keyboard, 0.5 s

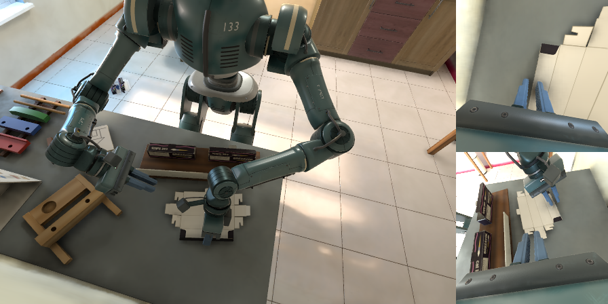R -179 558 275, 73 68 -6, -8 0 -100, 10. L -22 659 166, -16 92 -37, 4 38 92, 16. Base. Camera 680, 5 82 58, 100 -6 0

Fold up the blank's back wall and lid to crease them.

R> d26 f13 s6 q1 L> d4 r35 w10 i6 e1 j8 z49
